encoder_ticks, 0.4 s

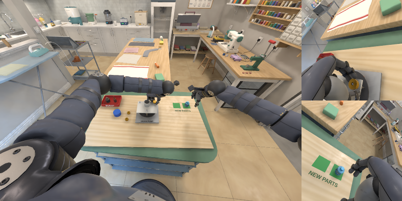R joints 81 25 -90 79 -124 58 -132, 667 -68 163, 0 0 -100, 97 26 0, 59, tips 14 9 124, 24 84 126, 6 83 125, -10 40 66, -21 39 59. L joints 82 28 -97 90 52 -100 123, 590 187 132, 0 0 -100, -49 -87 0, 24, tips 15 -27 124, 24 -67 125, 6 -66 125, -10 -40 66, -21 -39 60. Torso joints 793. Base. Head 22 46. Camera 125 30 646, 65 26 -72, 38 -93 0
2972,2337,1027,2951,640,2704,546,59,14,9,124,24,84,126,6,83,125,-10,40,66,-21,39,59,2979,2370,944,3067,2639,912,3451,24,15,-27,124,24,-67,125,6,-66,125,-10,-40,66,-21,-39,60,793,0,0,2048,2299,2569

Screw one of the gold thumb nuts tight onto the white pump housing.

2972,2337,1027,2951,640,2704,546,59,15,9,124,24,84,126,6,84,125,-10,40,66,-21,39,59,2981,2379,942,3080,2632,924,3433,11,16,-39,121,23,-60,124,6,-60,123,-10,-40,64,-21,-39,58,793,0,0,2048,2299,2569
